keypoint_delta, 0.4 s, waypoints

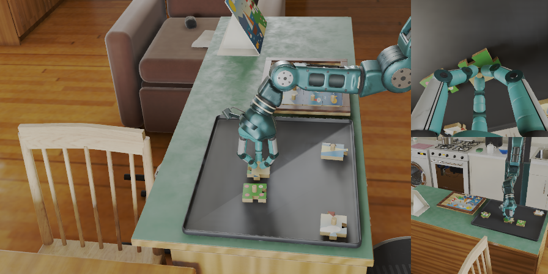R 74 846 1086, 0 100 0, 92 0 39, 7, tips 0 -12 152, 10 6 152, -11 6 152. Base. Camera 879, -4 57 82, 100 7 0

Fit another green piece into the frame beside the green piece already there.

R500474504508500503494500497t500507497i491495495m509495495 B500500500
